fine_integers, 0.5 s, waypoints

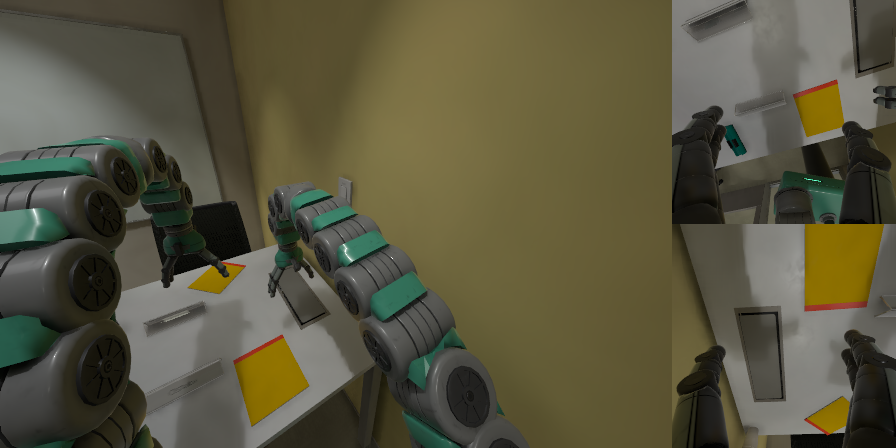R 643 129 982, 1 1 -100, -52 85 0, 126, tips 0 -75 145, 12 74 147, -12 74 147. L 553 378 1093, 0 0 -100, 18 -98 0, 126, tips 0 75 145, 12 -74 147, -12 -74 147. Camera 41 -3 1521, 89 -3 -46, -3 -100 0
64265,12948,98188,-8521,30127,66,12610,0,-7538,14537,1151,7368,14672,-1151,7368,14672,55336,37768,109276,31276,2795,-18,12610,0,7515,14544,1152,-7409,14653,-1151,-7409,14653

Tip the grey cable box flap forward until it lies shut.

63179,12393,99073,-8555,30214,32,12610,0,-7487,14559,1152,7360,14675,-1151,7360,14675,55332,37770,109276,31290,2795,-4,12610,0,7516,14543,1152,-7410,14652,-1151,-7410,14652
